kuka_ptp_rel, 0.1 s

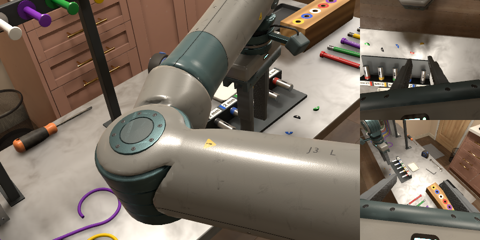R joints 62 61 -22 106 -78 84 -9, 616 -331 345, 47 64 -61, 78 -63 -5, 128. L joints 81 27 -79 101 -97 98 -94, 599 95 70, 0 0 -100, -23 97 0, 44. Torso joints 649. Camera 203 551 581, 63 -45 -63, -66 -74 -13

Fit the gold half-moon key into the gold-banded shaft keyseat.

L: PTP_REL {A1 -0.56, A2 0.39, A3 -0.22, A4 1.02, A5 -0.42, A6 -0.33, A7 0.58}
